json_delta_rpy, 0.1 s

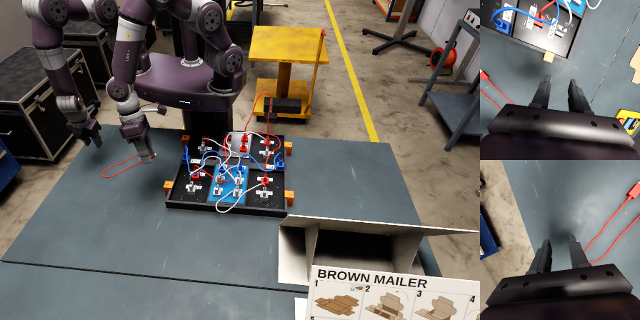R 302 -269 88, -20 -14 -97, -17 98 -11, 35. L 389 54 194, 14 25 -96, 89 39 23, 35. Base. Camera 945 557 837, -68 -24 -69, -33 94 0

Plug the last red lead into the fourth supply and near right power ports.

{"right": {"position": {"x": -10.7, "y": 14.2, "z": -7.6}, "rotation": {"roll": -0.1, "pitch": 4.5, "yaw": -5.5}}, "left": {"position": {"x": -9.4, "y": -1.9, "z": -6.0}, "rotation": {"roll": 1.1, "pitch": 1.5, "yaw": 1.8}}}
